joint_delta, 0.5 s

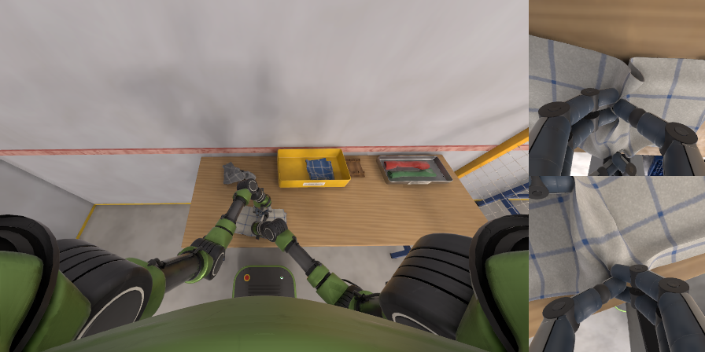R joints -40 -15 96 23 -47 135, 330 14 45, 8 -3 -100, -30 -95 1, 0, tips 0 1 140, 12 3 143, -12 1 143. L joints -20 9 70 41 -79 102, 440 12 42, -18 2 -98, -6 -100 -1, 0, tips 0 5 141, 12 -7 143, -12 -6 144. Torso joints 837. Base. Head 0 58. Camera 102 0 978, 53 0 -85, 0 -100 0

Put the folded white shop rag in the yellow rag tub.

R496505480511496472500t500489505i500508503m500509503 L501521453503502496500t500481488i500517492m500516491 B500500500
